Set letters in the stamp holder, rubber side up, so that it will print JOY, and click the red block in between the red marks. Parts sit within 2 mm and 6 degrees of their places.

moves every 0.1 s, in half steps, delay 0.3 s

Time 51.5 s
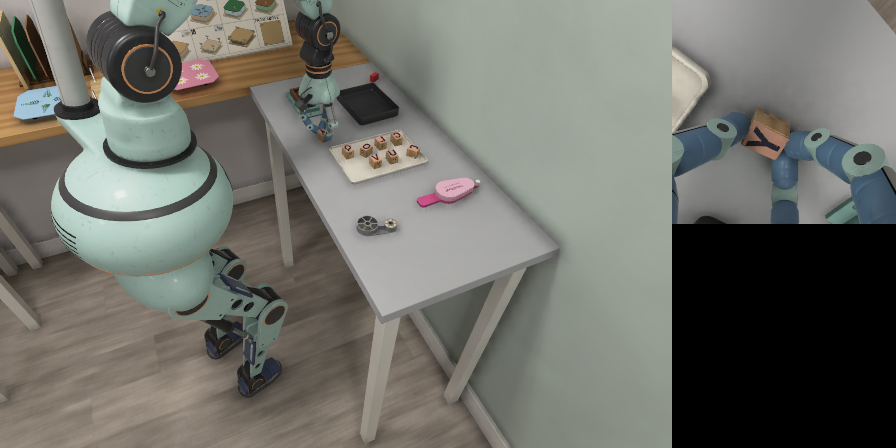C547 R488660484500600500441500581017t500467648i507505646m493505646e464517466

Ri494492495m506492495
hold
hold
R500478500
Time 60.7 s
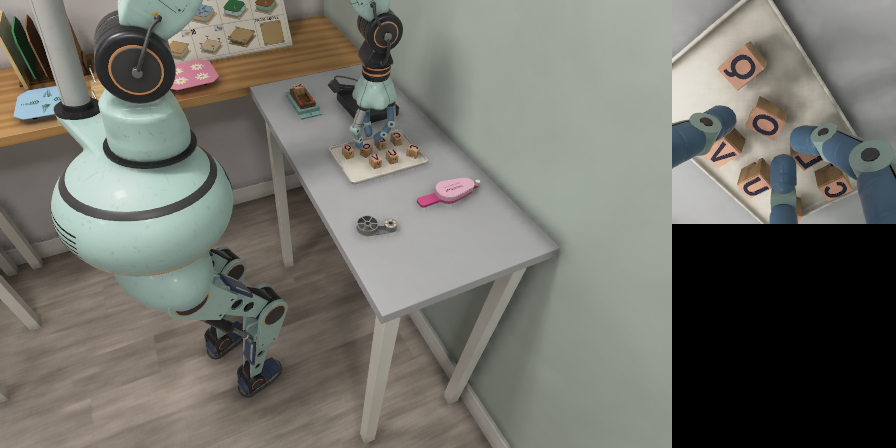C547 R518655469500600500564500577031t500456647i512506647m488506647e475519454

R496506496
R495502494
R493500491
R495500494
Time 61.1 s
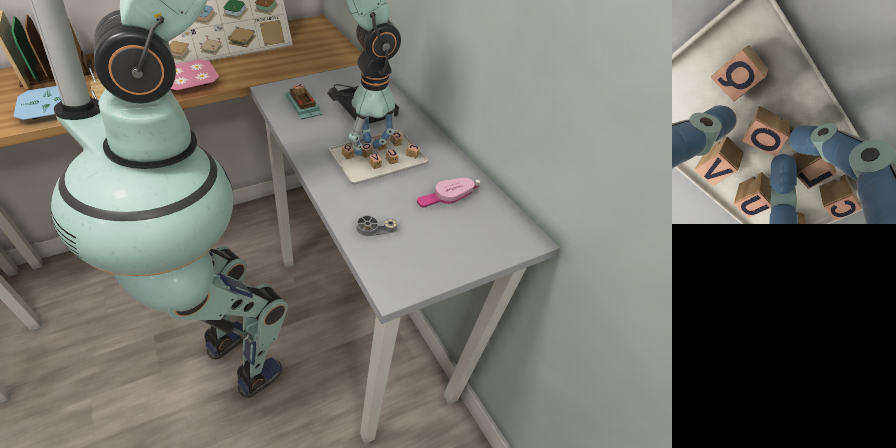C547 R518658468500600500564500577031t500456647i512506647m488506647e476521454

R500500500
R506500504
R504500504
hold
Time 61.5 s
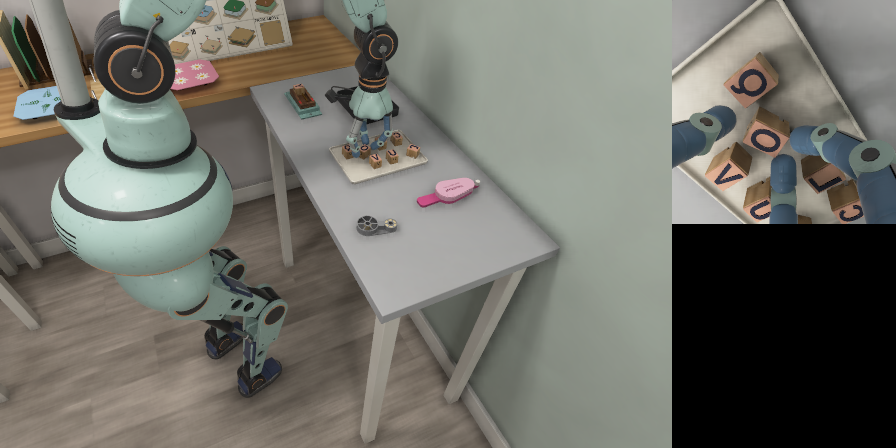C547 R517658467500600500564500577031t500456647i512506647m488506647e476520454

hold
R502500500500502500500
R502504500500504500500
R500506500
R500508500
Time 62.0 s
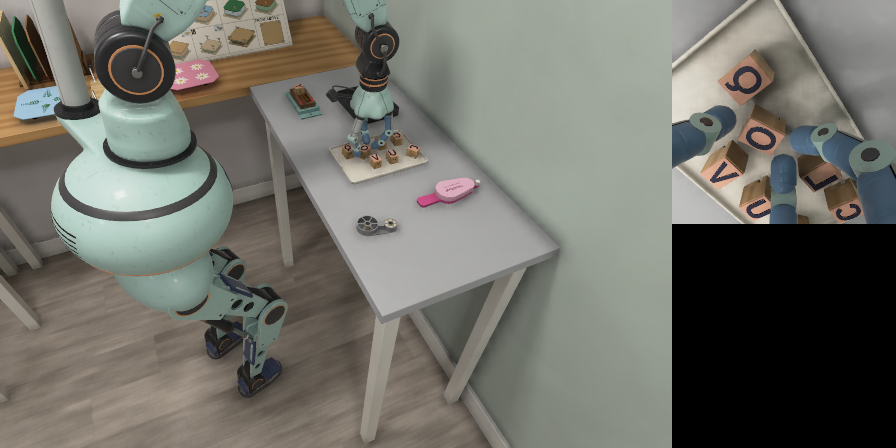C547 R517658467500600500564500577031t500456647i512506647m488506647e476521454

hold
hold
hold
Rt500509500i494497498m506497498
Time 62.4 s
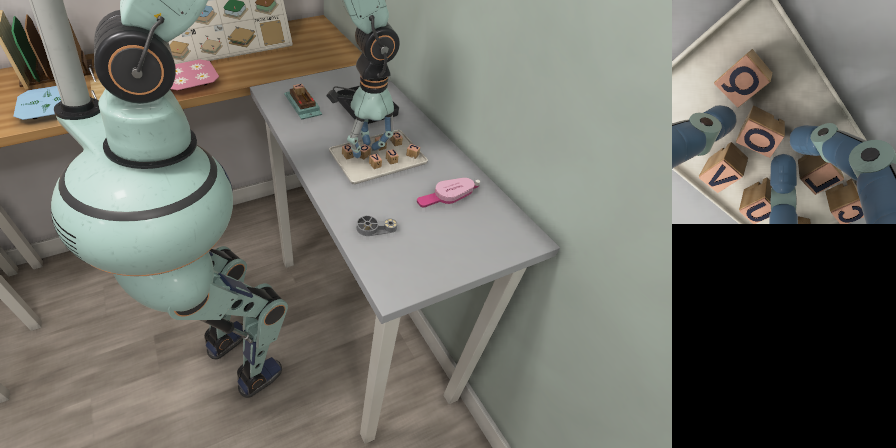C547 R518659467500600500566500575031t500456647i512506647m488506647e477522454

hold
Rt500509500i494497498
Rt500509500i495498499m504498499
Rt500509500i496498499m505497499
Rt500509499i494496497m505497498
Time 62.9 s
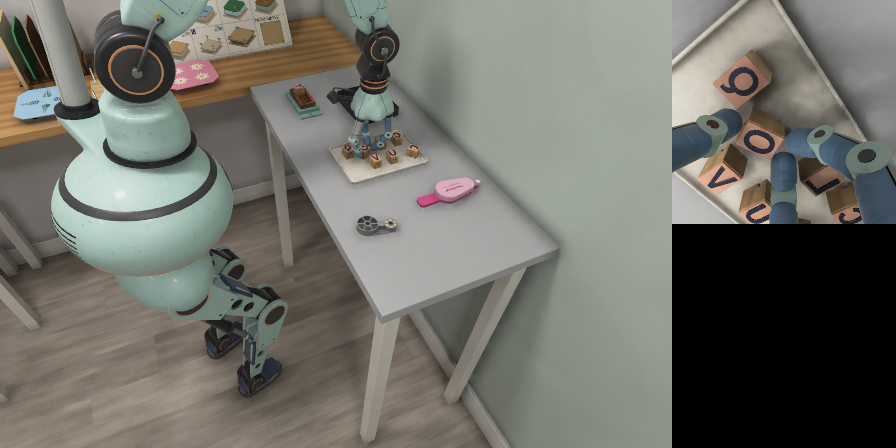C547 R518659467500600500566500576020t500463647i508504645m493504645e477522454

Rt500512498i493494496m506495497
Rt500514496m507494495
Ri494493495m506493495
Rt500514495i494492495m506492495
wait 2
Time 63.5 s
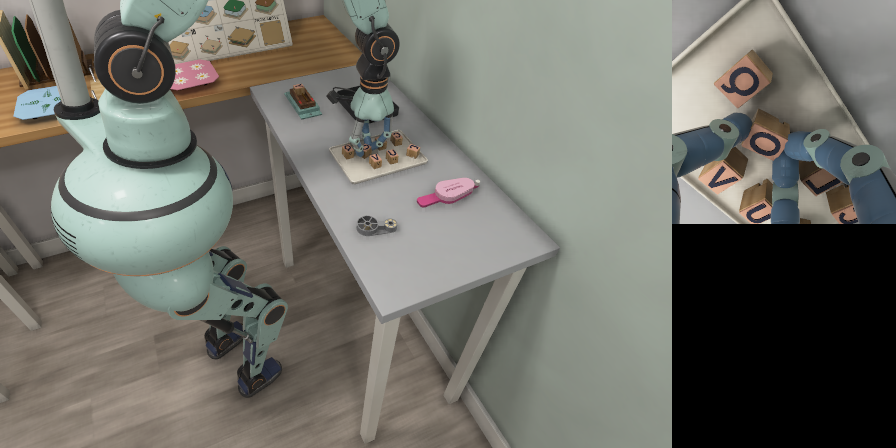C547 R518659467500600500566500576016t500468648i506505646m494505646e477522454

R498478500
R496454506
R482444527500504500500
R464448551500510500500
R450464572500514500500
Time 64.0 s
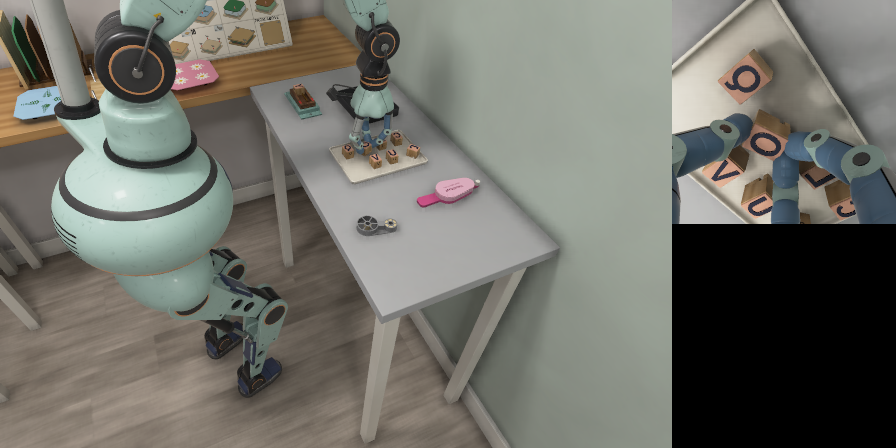C547 R517654468500600500566500576016t500468648i506505646m494505646e474518453

R441482583500518500500
R438494589500520502500
R436498591502522502500
R436500591502522502500
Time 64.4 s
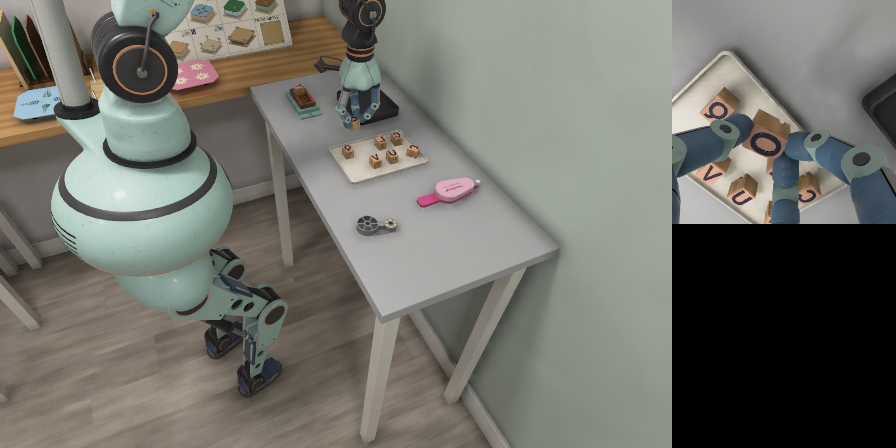C547 R507646482501600500573500568016t500468648i506505646m494505646e464513458

R436502589502522500500
R436502591502522500500
R438500589502520502500
R443504580502516502500
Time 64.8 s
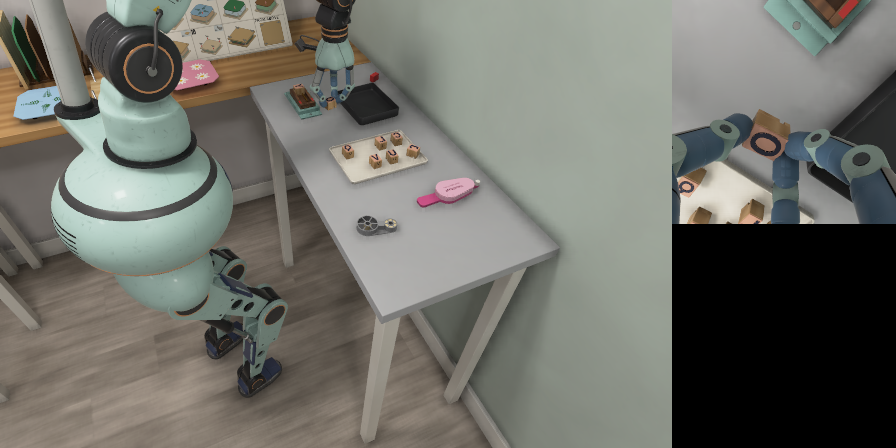C547 R492646502501600500583500555016t500468648i506505646m494505646e457513467

R452510568502512502500
R464516551502508500500
R477520532500504500500
R489512515
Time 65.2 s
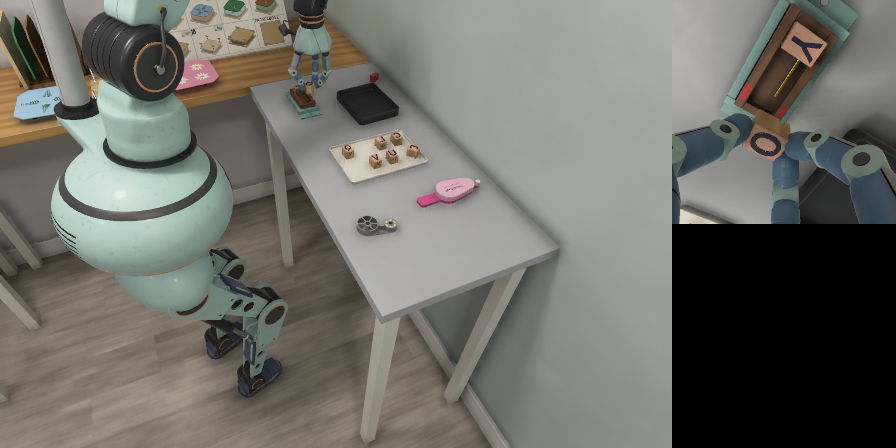C547 R480647519500600500590500544016t500468648i506505646m494505646e452516475

R498504504
R500500498502500500500
hold
R500500500
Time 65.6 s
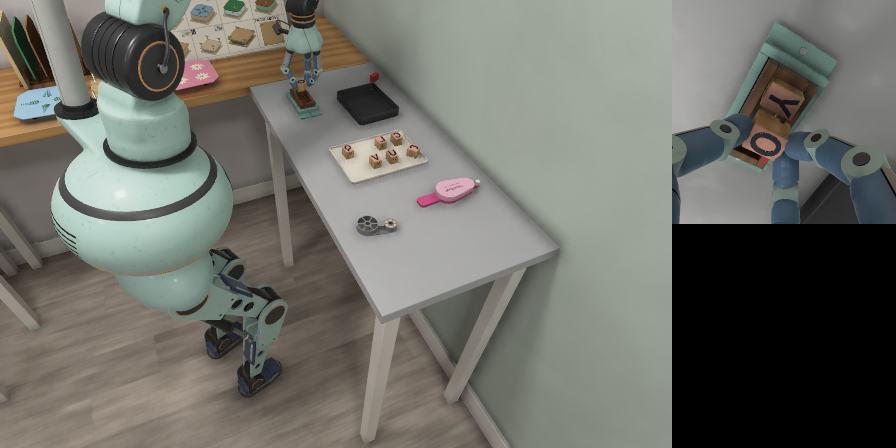C547 R477650524500600499591500542016t500468648i506505646m494505646e451518479

hold
R498502500500502500500
R498506498
R498508498
R500510500
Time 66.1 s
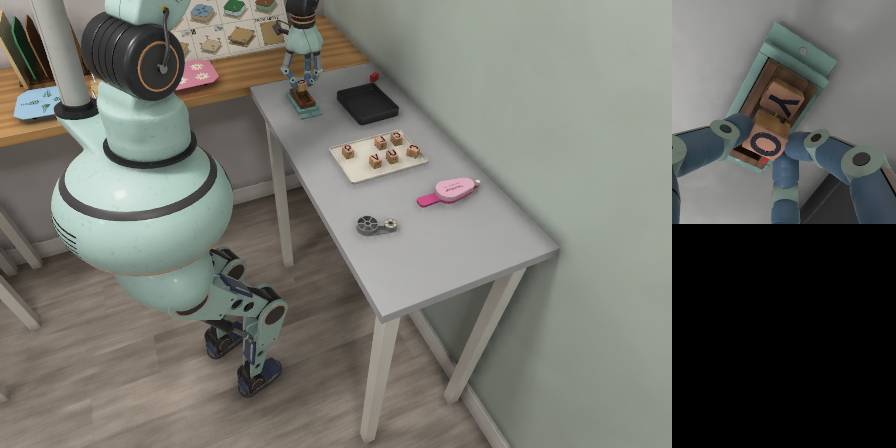C547 R477650524500600500591500542016t500468648i506505646m494505646e451518479

R500512500
R500512500
R500510500
R500510500
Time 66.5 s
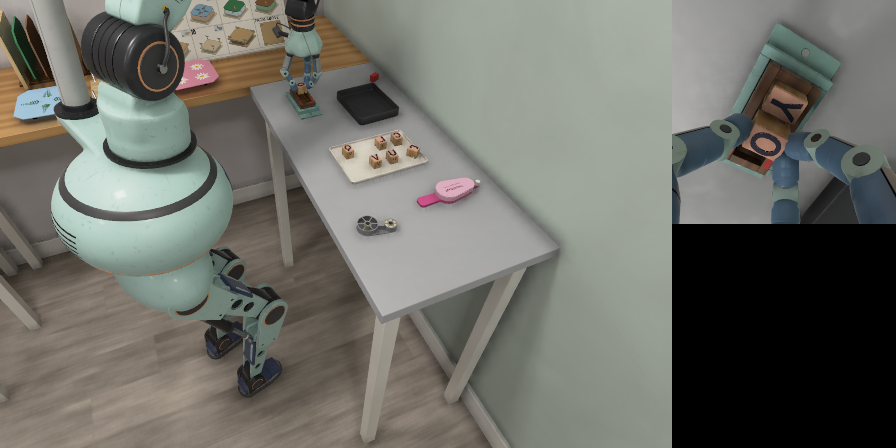C547 R476652523500600500591500541016t500468648i506505646m494505646e452519480

R500510502
R498510504
R498508504
hold
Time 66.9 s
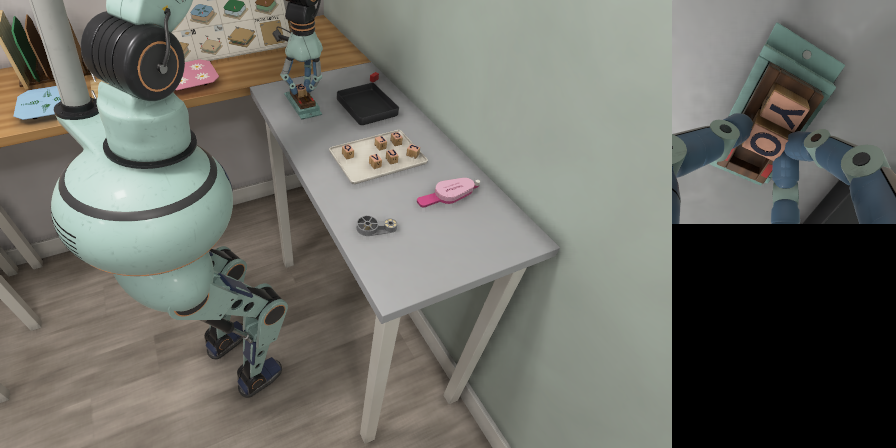C547 R476654524500600500591500541016t500468648i506505646m494505646e453520481

hold
Rt500501499i502501500m498501500
Rt500492500i504502500m496502500
Rt500493499
Rt500493499i504501500m496501500
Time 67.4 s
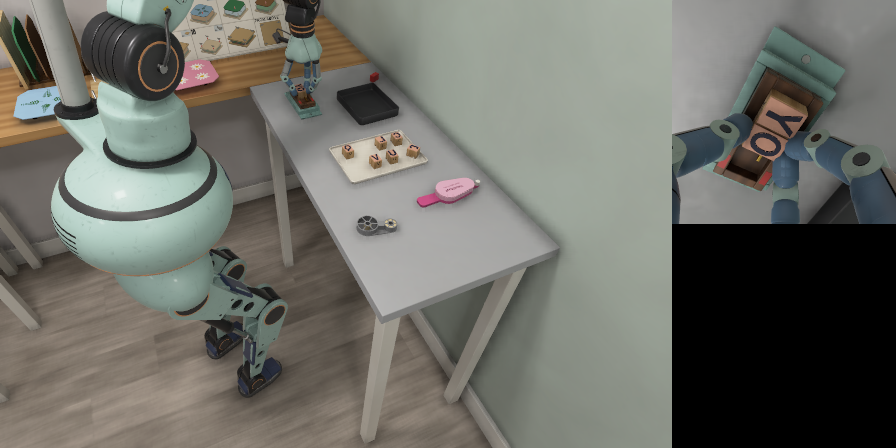C547 R476655524500600500591500542016t500468648i506505646m494505646e453521482

Rt500491499i503502500m497502500
R500500502i502501500m498501500
Rt500497500i501500500m499500500
Rt500501500i500499501m500499501
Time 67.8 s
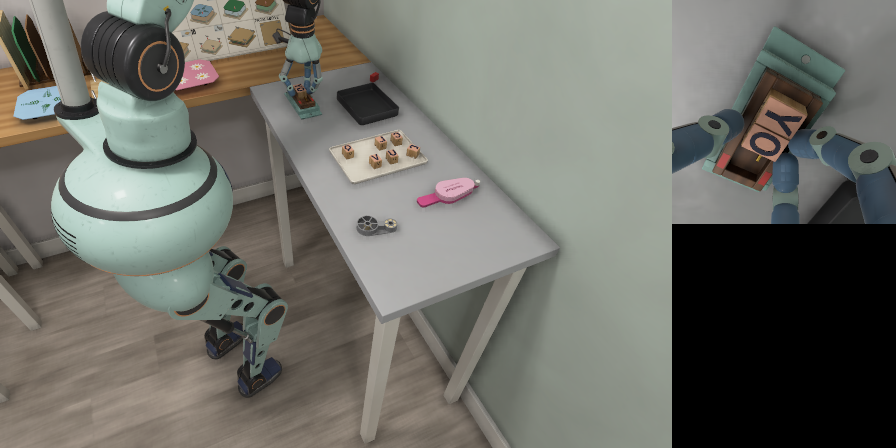C547 R476655524500600500591500541027t500460647i511507646m490507646e453521482

hold
hold
Rt500501500
hold
R500496498
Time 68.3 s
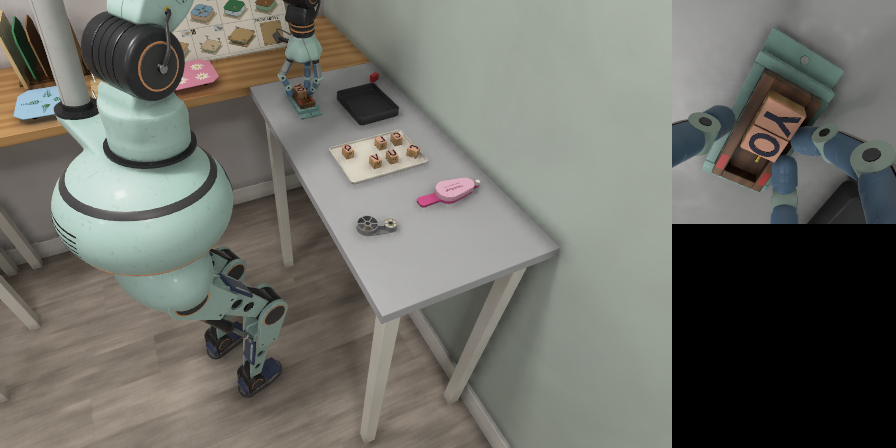C547 R476655524500600500591500541031t500456647i512507647m488507647e453521482

R504478494500502500500
R515458487500504500500
R539458465500512500500
R565470443500520500500
R584484429500526502500
R589496425498532502500
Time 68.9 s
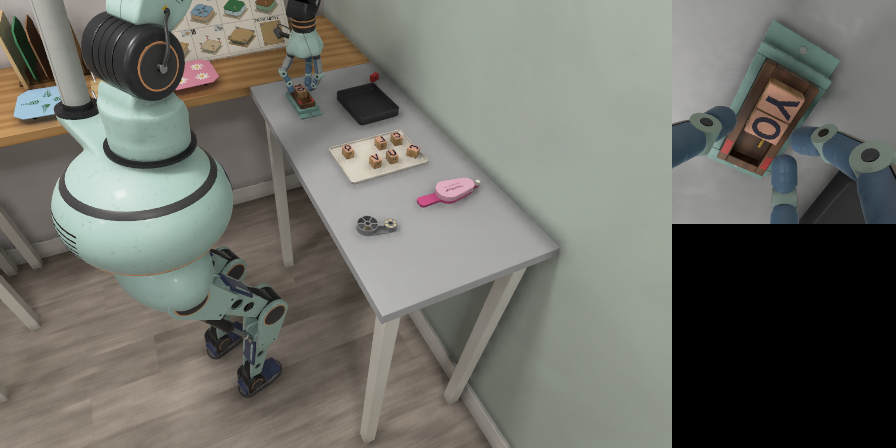C547 R479649522500600500592500539031t500457647i512507647m489507647e453517476

R589500423498536500500
R589502421498540498500
R589502421500540498500
R591502421500542498500
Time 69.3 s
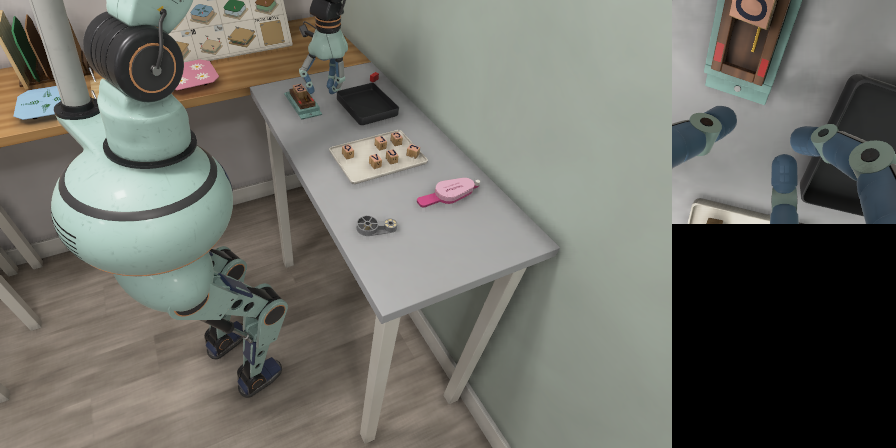C547 R497647507499600500598501518031t500457647i512507647m489507647e461516468

R589502423498542498500
R587502423498540500500
R589502421498538500500
R587504423498534498500
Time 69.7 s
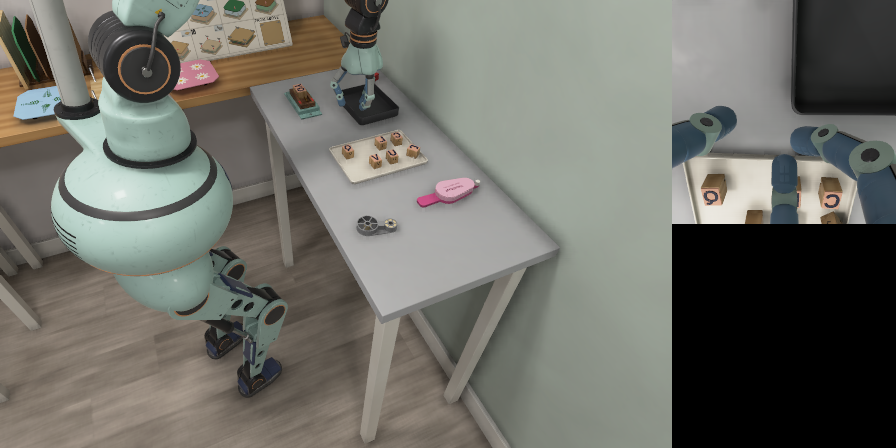C547 R517647490500600501599500487031t500457647i512507647m489507647e470518460

R582506429500528498500
R569510438500522498500
R552514454498516498500
R535514471498510500500
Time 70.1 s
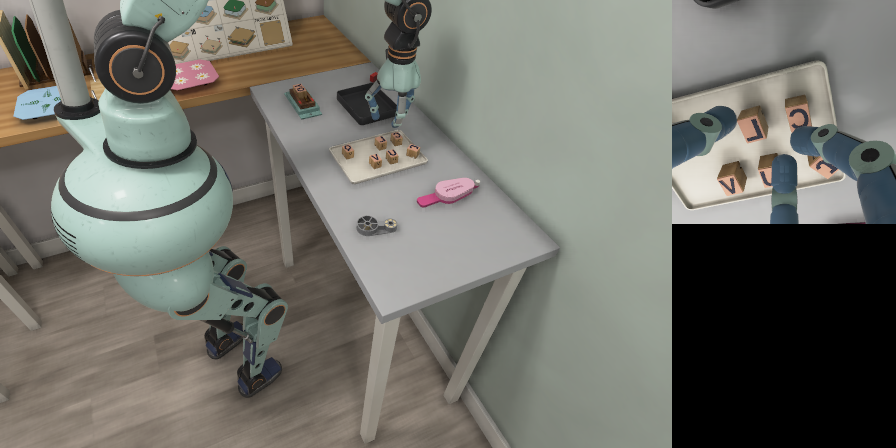C547 R536648473499600500592501460031t500457647i512507647m489507647e480524452

R519508486
R504504494
hold
hold
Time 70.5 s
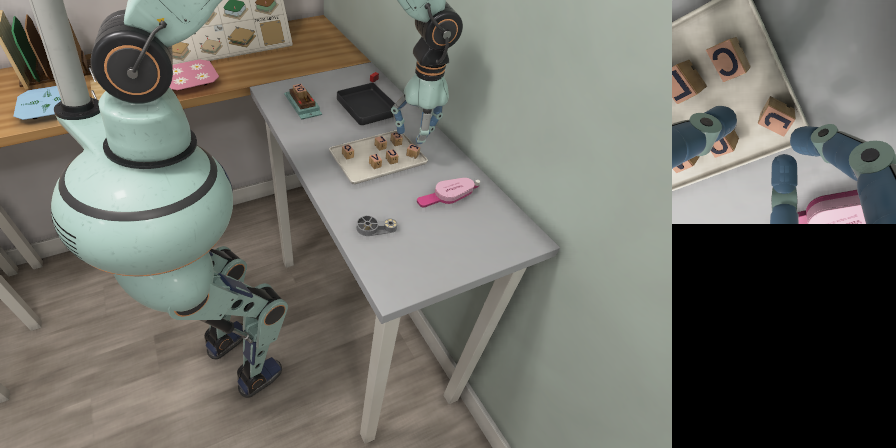C547 R547650464499600500587501450031t500457647i512507647m489507647e486529449

R502514500500498498500
R504528500
R504536500500498500500
R502534500
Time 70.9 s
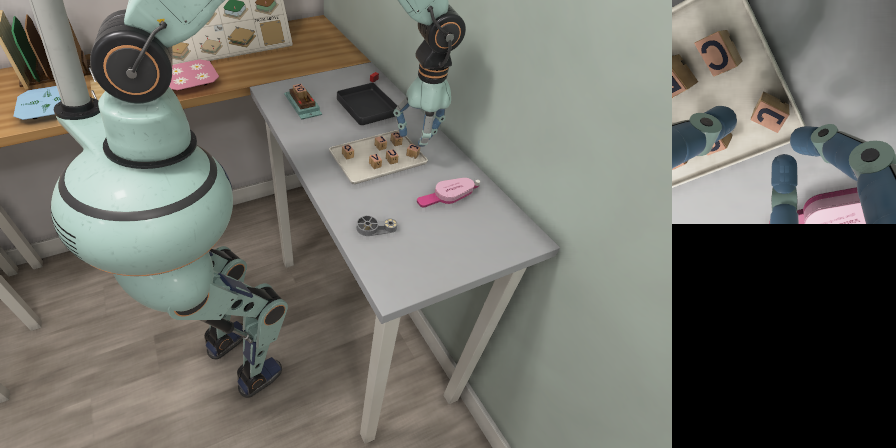C547 R547651463500600500587500450031t500457647i512507647m489507647e486529449

R500526500
R500518500
hold
hold
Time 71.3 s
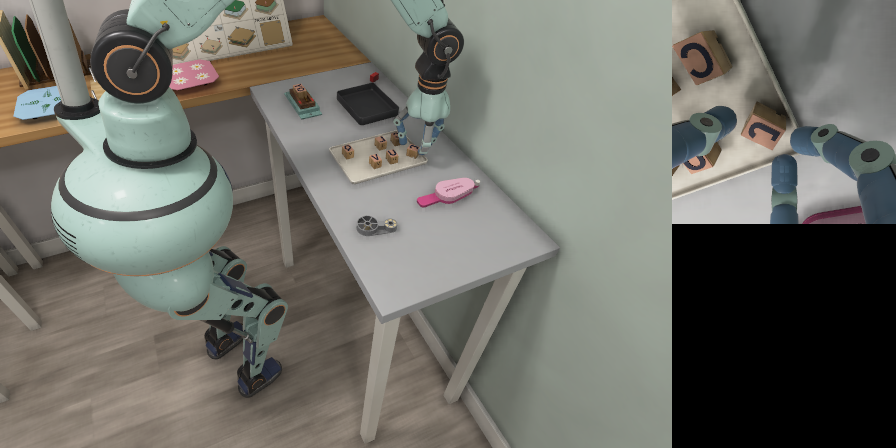C547 R548658463500600500587500451031t500457647i512507647m489507647e489534450

hold
Rt500509500i495497498m505496498
Rt500508500
Rt500508500i495497498m506497498
Rt500508500i495497498m505498498
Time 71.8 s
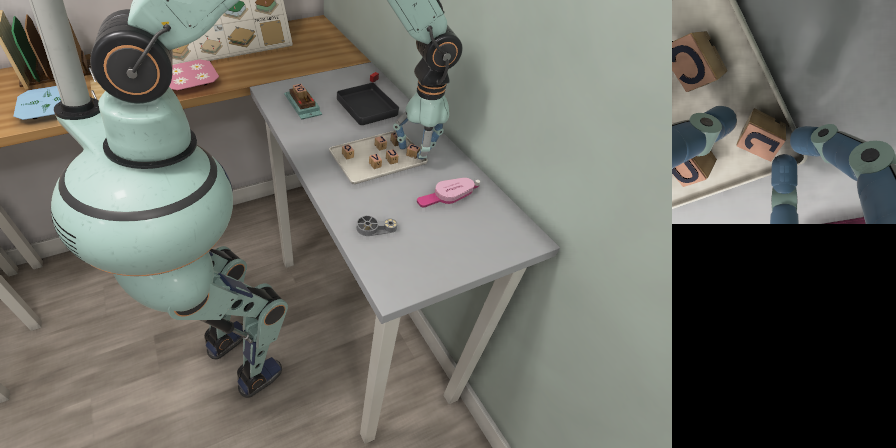C547 R548660464500600500587500451031t500457647i512507647m489507647e490534450

Rt500508500m506497498
Rt500508500
Rt500509499i495496498m505495498
Rt500511498m506494496
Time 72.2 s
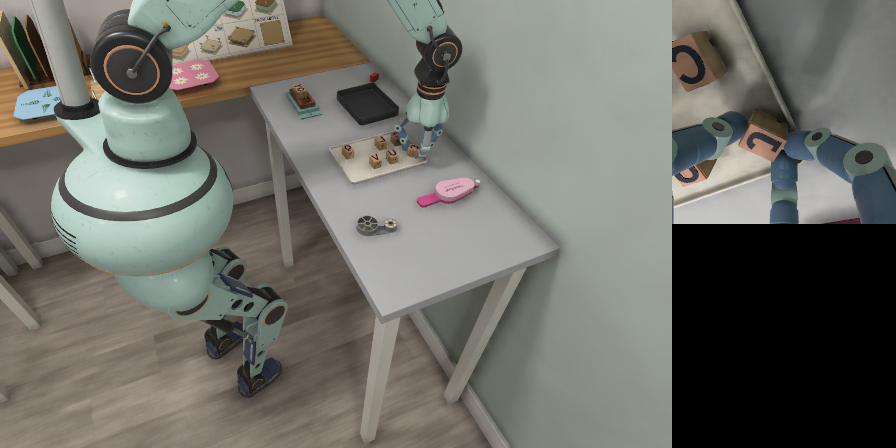C547 R548660463500600500587500451018t500466647i507505645m493505645e490534450

Rt500513496i495495497m506492495
Rt500514496i494493496m505491495
hold
hold
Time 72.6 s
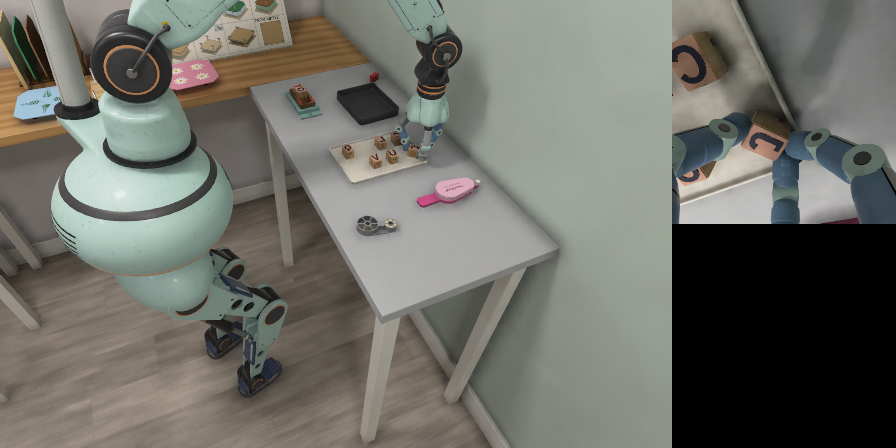C547 R548659464500600500587500451016t500468648i507505646m494505646e490534450

R498476500
R494452505500498500500
R472442524500490500500
R446446546500482500500
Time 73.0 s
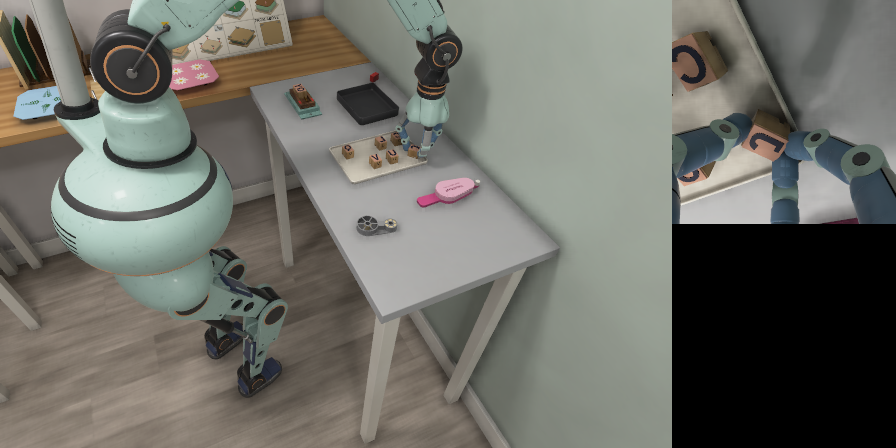C547 R548658463500600500587500451016t500468648i507505646m494505646e489533450

R424464564500474500500
R414484573500468500500
R409496575500464502500
R409498575500460502500
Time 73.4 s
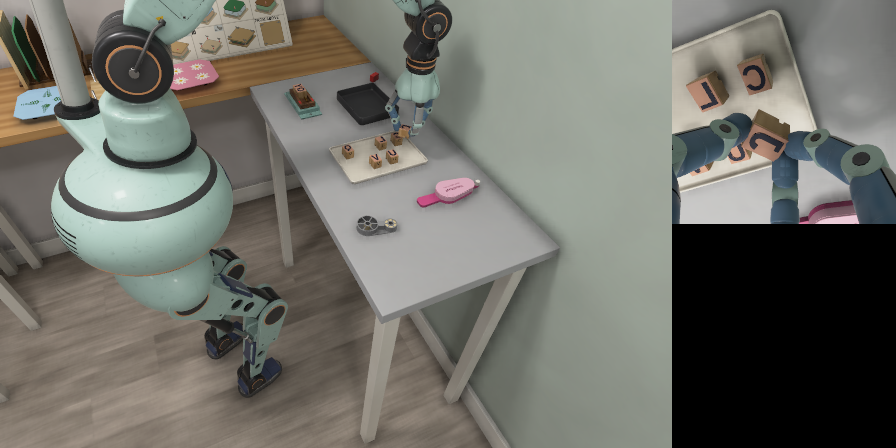C547 R537647472501600500593499463016t500468648i507505646m494505646e479523453

R410500573500458502500
R409500575500458502500
R409500575500458502500
R409500577502458500500
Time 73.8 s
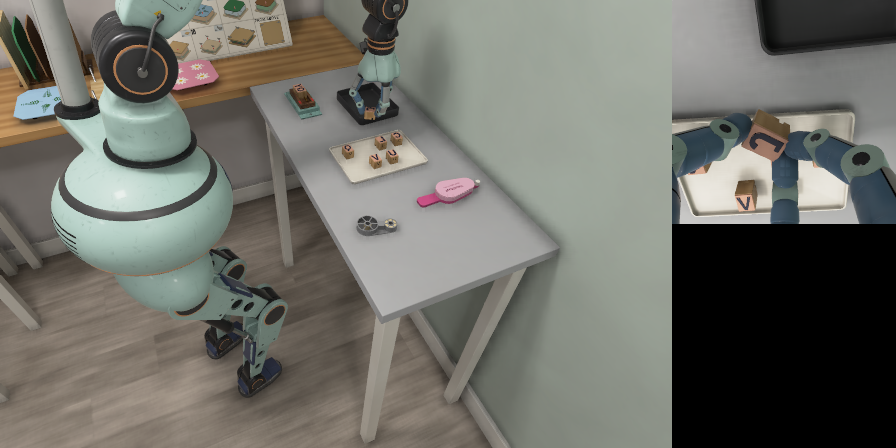C547 R516646488500600500600500492016t500468648i507505646m494505646e468517461

R410500573502462502500
R412500573500466502500
R418502569500472502500
R429506558502478502500
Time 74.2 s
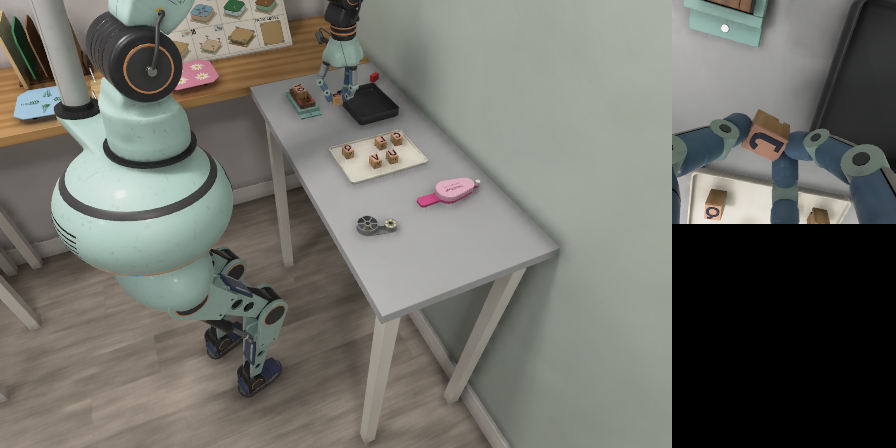C547 R496646505500600500597500523016t500468648i507505646m494505646e459515468

R448514542502486502500
R465518529502492500500
R483512515
hold
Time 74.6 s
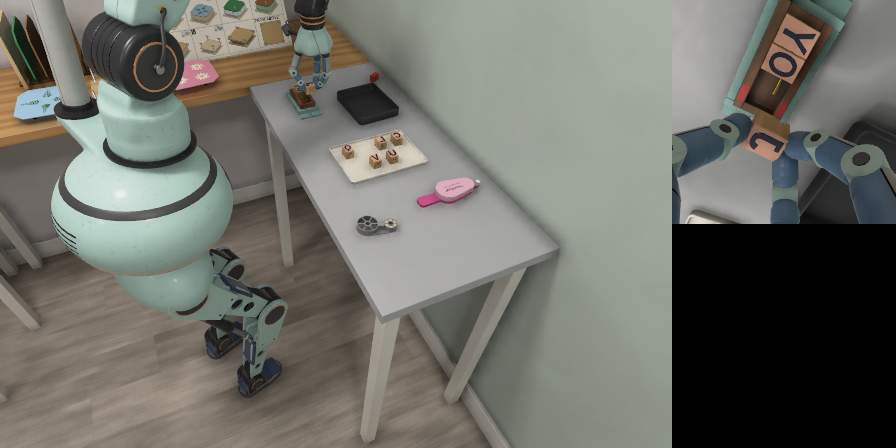C547 R480648517500600500592500540016t500468648i507505646m494505646e453515475

hold
hold
hold
hold
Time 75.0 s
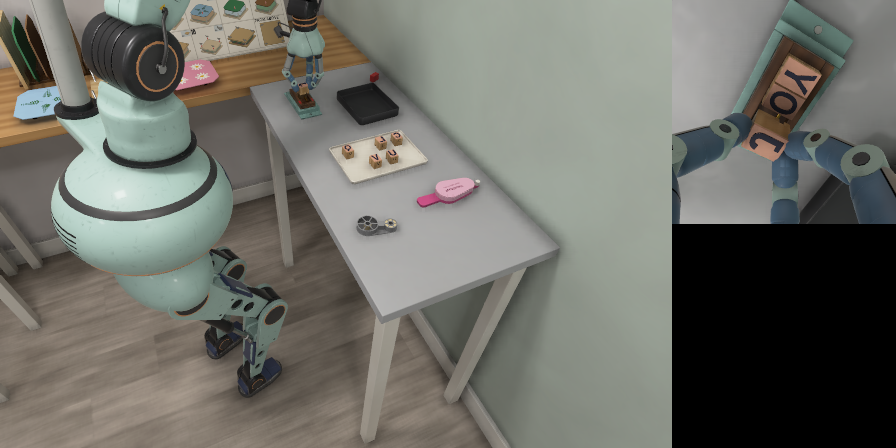C547 R478649519500600500591500541016t500468648i507505646m494505646e452516476

R502504500
R502506500
R500510500
R500510500
R500510500
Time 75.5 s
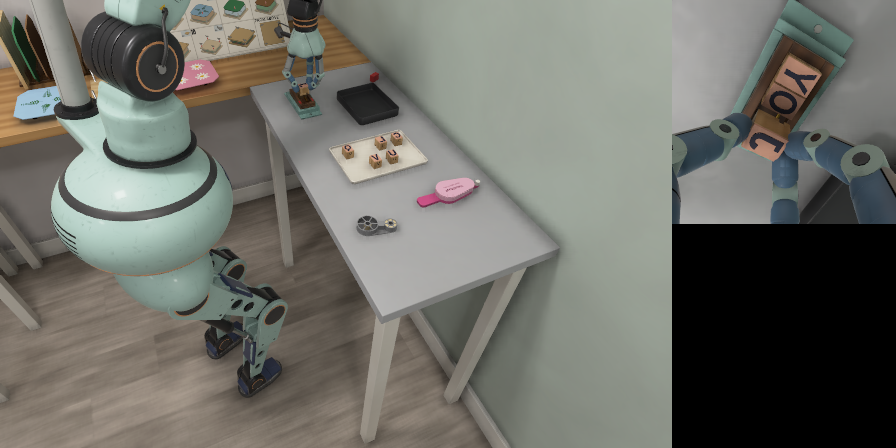C547 R478650519500600500591500541016t500468648i507505646m494505646e452517476

R500512500
R500512500
R500512500
R500510502
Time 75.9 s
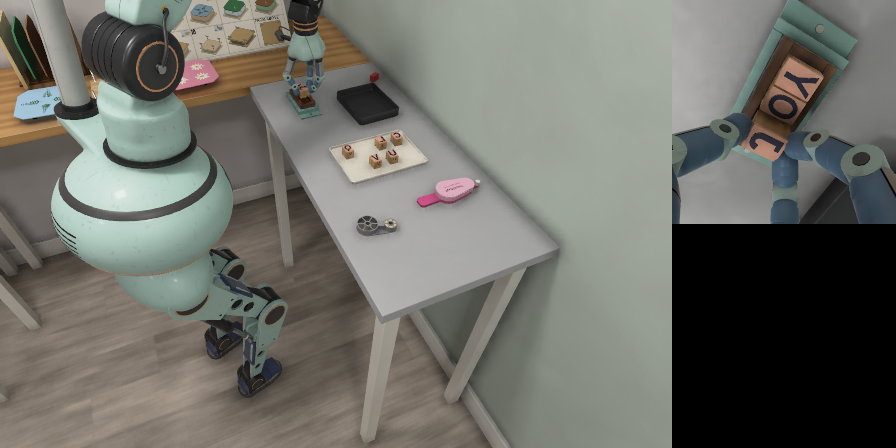C547 R478652519500600500591500541016t500468648i507505646m494505646e453518478

R498510504
R498508506
hold
hold
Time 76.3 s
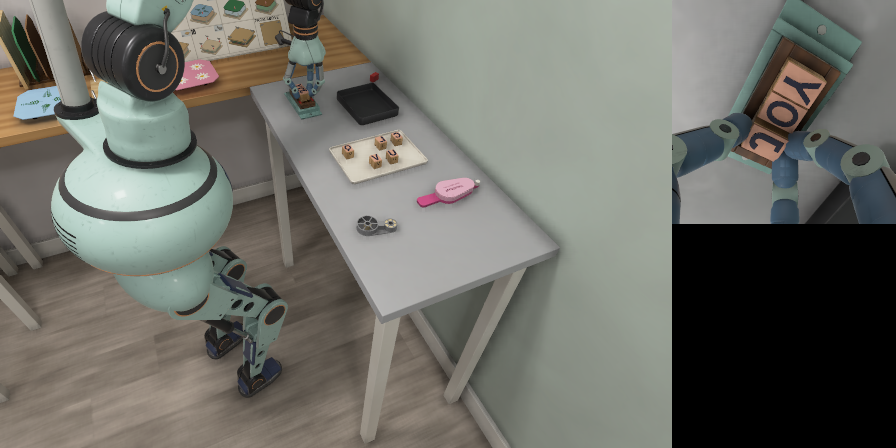C547 R478655519500600500591500541016t500468648i507505646m494505646e454519479

Rt500502499i503501500m498501500
Rt500492500i504502500m496502500
Rt500493499
Rt500493499i504501500m496501500
Rt500492499i503502500m497502500
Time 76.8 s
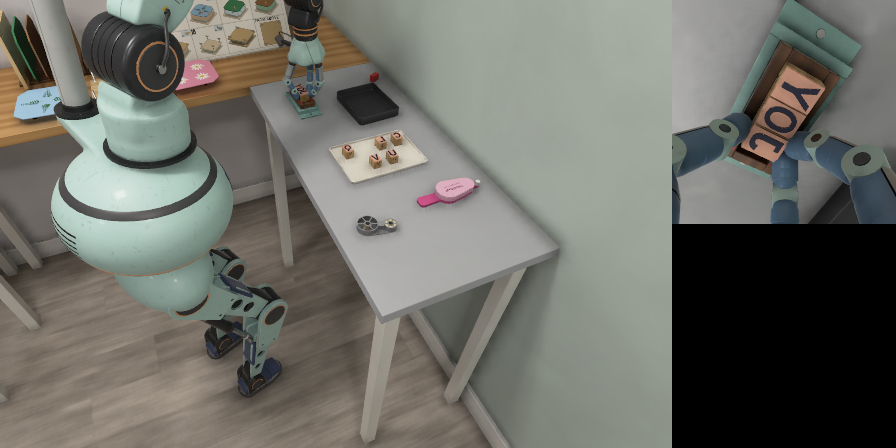C547 R478655520500600500591500541020t500466648i508506646m492506646e454520479

Ri502501500m498501500
Rt500497500i501500501
Rt500501500
Rm500499501
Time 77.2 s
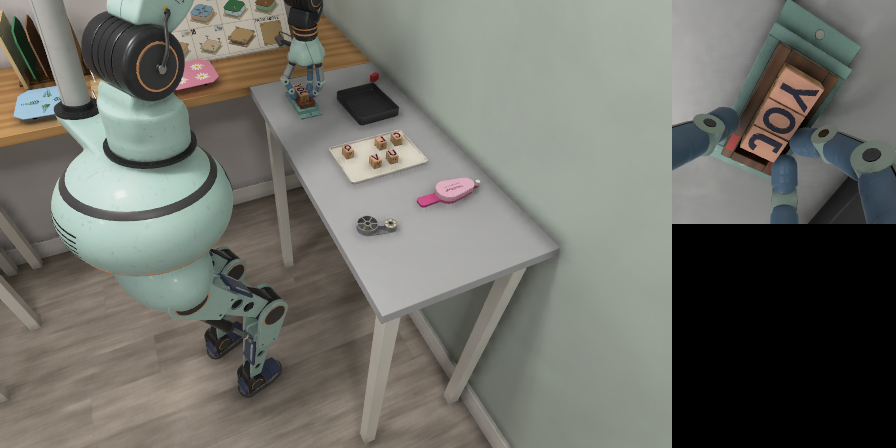C547 R478655520500600500591500541032t500456647i512508646m488507646e454520479

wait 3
R502480502500498500500
R507462507498492500500
R523462518496476500500
R540472531494456498500
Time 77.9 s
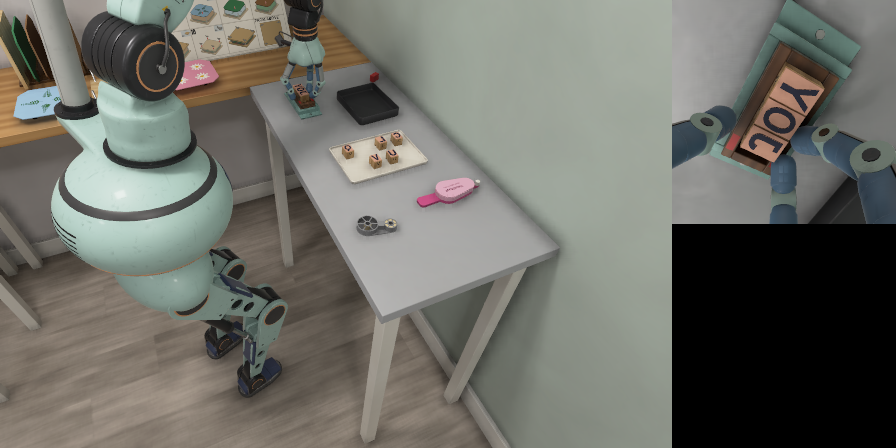C547 R478655520500600500591500541031t500456647i512507647m488507647e454519479

R549484540492438495500
R553492543493428493500
R551498540495424492500
R547500538495422490500
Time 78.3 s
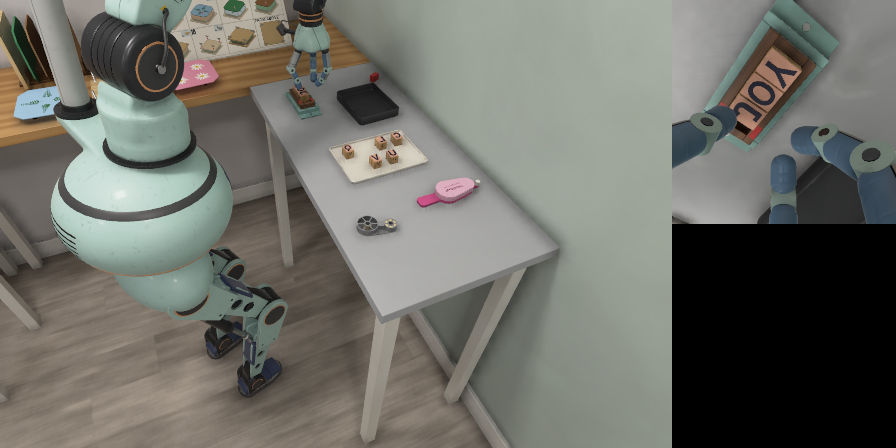C547 R484647525502600497578500563031t500456647i512507647m488507647e454520479

R545502536497422488500
R543502536499422488500
R545500536501420488500
R545502534501422488500
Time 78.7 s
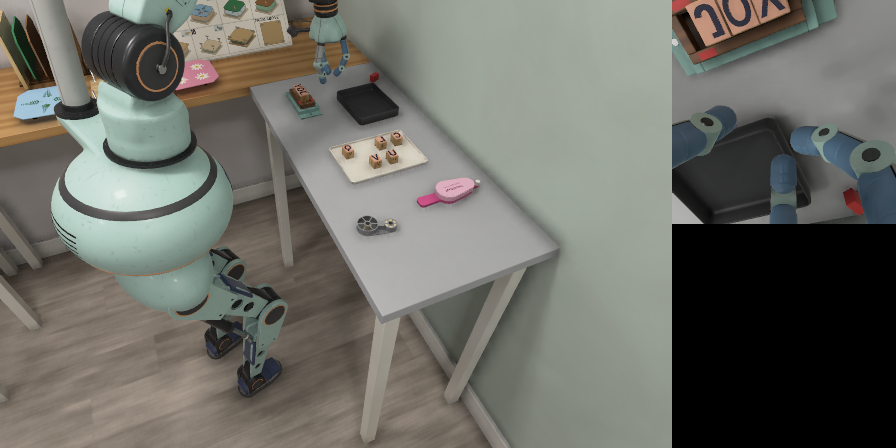C547 R495647534510599496530500595031t500456647i512507647m488507647e457525483

R547504534503422488500
R549504536505422490500
R551508538505426490500
R553514539507432491500
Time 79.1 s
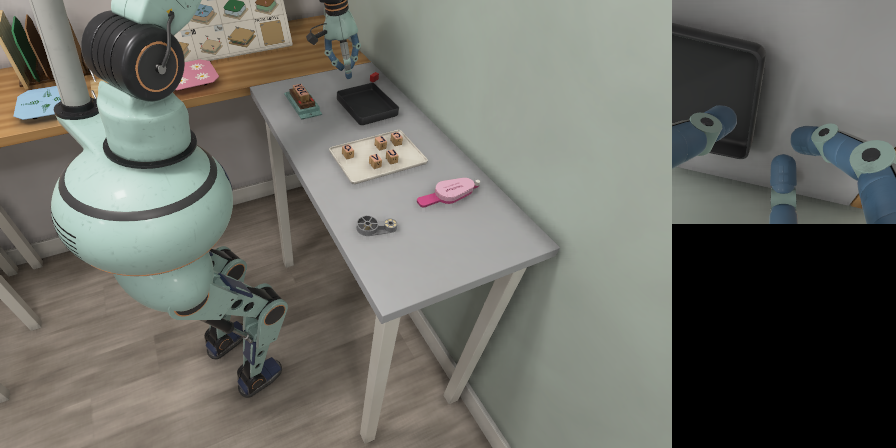C547 R506647542518598506470500595031t500456647i512507647m488507647e460529485

R544518530506450495500
R530518521504468496500
R515510511502484496500
R504504504
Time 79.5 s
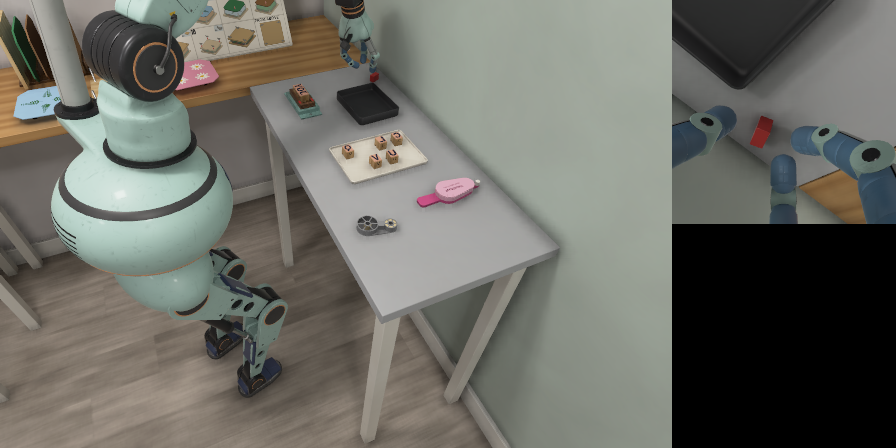C547 R517650551517597519426500567031t500456647i512507647m488507647e466535486

hold
hold
R503510508500508502500
R507522517500516502500
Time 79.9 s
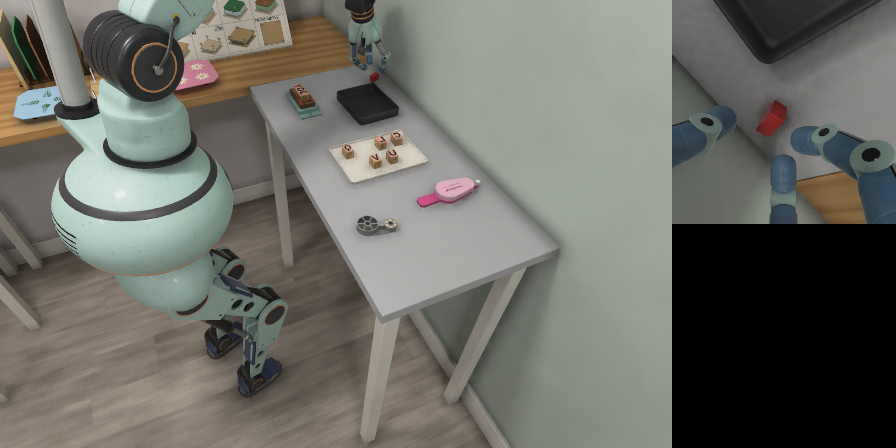C547 R520652553517596522419501559031t500456647i512507647m488507647e467537487

R509532517500514500500
R509534515
R507532511
R506528504500502500500
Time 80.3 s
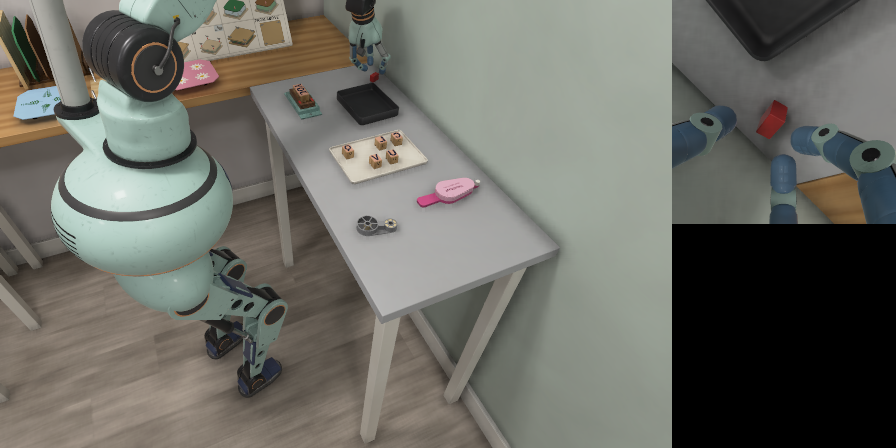C547 R521655556517596521424500564031t500456647i512507647m488507647e468542489

R504514502
hold
hold
hold
